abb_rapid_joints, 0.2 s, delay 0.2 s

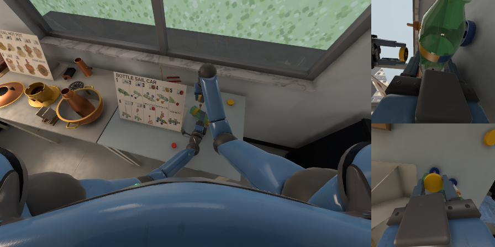R joints -13 30 88 -2 -108 12, 617 -103 159, 17 0 -98, 0 -100 0, 47. L joints -46 5 67 -116 -31 30, 544 -114 60, 95 -31 -4, -4 3 -100, 61. Torso joints 655. Base. Camera 95 -1 803, 48 -1 -88, -2 -100 0
T_ROB_R: MoveAbsJ [-12.7,29.8,88.1,-2.2,-108.0,12.1], vmax, fine, tool0;
T_ROB_R: g_MoveTo 46.8;
T_ROB_L: MoveAbsJ [-45.9,5.4,67.1,-115.9,-31.0,29.6], vmax, fine, tool0;
T_ROB_L: g_MoveTo 61.3;
Set_torso [655.4];
Set_base [0.0,0.0,0.0];

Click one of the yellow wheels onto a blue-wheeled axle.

T_ROB_R: MoveAbsJ [-12.9,27.7,88.7,-2.2,-106.6,12.3], vmax, fine, tool0;
T_ROB_R: g_MoveTo 36.8;
T_ROB_L: g_MoveTo 58.7;
